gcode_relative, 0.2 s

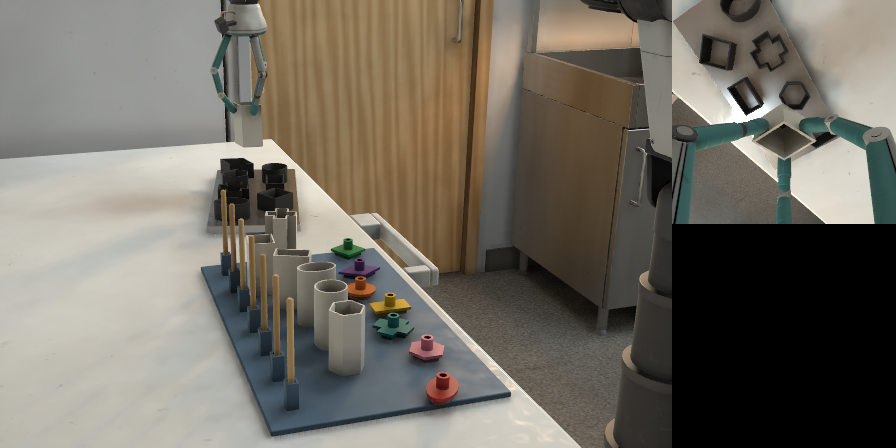R 455 -745 1043, 0 -1 -100, 23 -97 1, 38, tips 0 -25 199, 22 13 200, -23 13 199. Base. Camera 903 940 1425, -33 -88 -34, -94 35 0

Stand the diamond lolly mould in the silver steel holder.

G91 G1 X-0.2 Y-5.4 Z-4.5 A0.3 B0.0 C0.0 S23.3
M100 (base) 0.0 -42.9 0.0
